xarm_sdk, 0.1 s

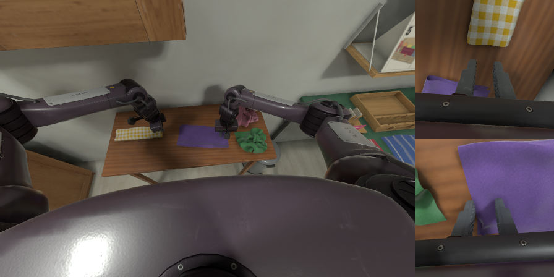R 475 -134 774, -1 0 -100, 9 100 0, 28. L 523 197 832, 18 0 -98, 97 18 17, 23. Base. Head -6 63. Camera 118 -6 1455, 45 -5 -89, -10 -99 0
right.set_servo_cartesian([475.2, -134.1, 773.6, -179.9, -0.3, 174.9])
right.set_gripper_position(213)
left.set_servo_cartesian([523.3, 197.0, 831.6, 170.0, 1.7, 100.1])
left.set_gripper_position(176)
base.move(0.0, 0.0, 0.0)
head.move(-5.8, 63.0)

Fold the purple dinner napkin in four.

right.set_servo_cartesian([474.1, -134.6, 770.8, -179.8, -0.4, 174.9])
right.set_gripper_position(174)
left.set_servo_cartesian([523.4, 196.7, 831.9, 170.0, 1.7, 100.1])
base.move(0.0, 0.2, 0.0)
